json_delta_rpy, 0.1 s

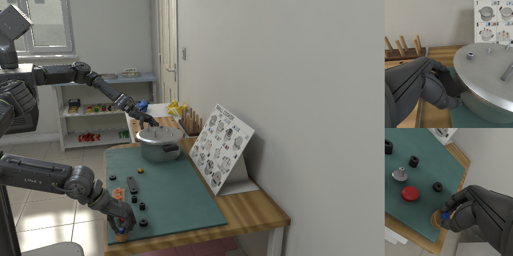R 317 -602 40, 0 0 -100, 99 -17 0, 13, tips 13 25 104, 20 49 105, 6 52 105, -8 34 55, -18 33 50. L 610 53 90, 0 -64 -77, -100 -1 1, 59, tips 13 -11 105, 17 -82 105, 3 -83 105, -11 -80 102, -23 -79 90. Base. Camera 184 -1386 624, 40 86 -33, 91 -42 0

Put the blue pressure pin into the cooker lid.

{"right": {"grip": 0.06, "thumb": {"thumb_x": 0.1, "thumb_y": 2.1, "thumb_z": 0.0}, "index": {"index_x": 0.0, "index_y": -1.4, "index_z": -0.5}, "middle": {"middle_x": 0.0, "middle_y": -2.7, "middle_z": 0.0}}, "left": {"grip": 0.55, "thumb": {"thumb_x": 0.0, "thumb_y": 2.9, "thumb_z": 0.0}, "index": {"index_x": 0.0, "index_y": -1.2, "index_z": -0.1}}}
